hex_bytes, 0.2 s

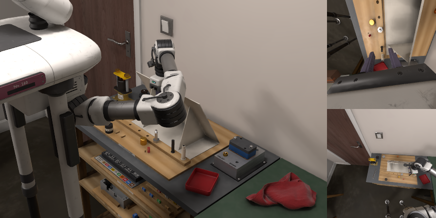R 3 785 1428, -1 100 0, 65 0 76, 39. Base. Camera 1018, 0 50 87, 100 0 0

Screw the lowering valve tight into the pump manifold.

95081890180B7F2664A49800800800
